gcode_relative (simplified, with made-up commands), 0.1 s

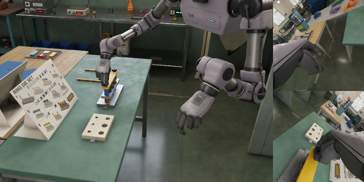R 354 -420 154, -1 -1 -100, 72 69 -2, 24, tips 15 29 124, 22 67 126, 5 69 125, -11 40 62, -27 38 56. L 438 311 314, 0 0 -100, -100 0 0, 36, tips 15 -21 124, 23 -72 125, 5 -72 126, -11 -40 66, -27 -37 59. Base. Camera 1027 811 869, -51 -71 -48, -81 58 2

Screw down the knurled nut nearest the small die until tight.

T1 G91 G1 X0.0 Y0.5 Z0.9 A0.2 B-0.1 C-10.4 S9.4
T1 M100 (thumb) -0.6 -1.6 0.0
T1 M100 (ring) 0.0 0.0 -1.5
T1 M100 (little) -0.1 0.0 -1.6
T2 G91 G1 X0.0 Y0.0 Z0.0 A0.0 B0.0 C0.0 S36.2
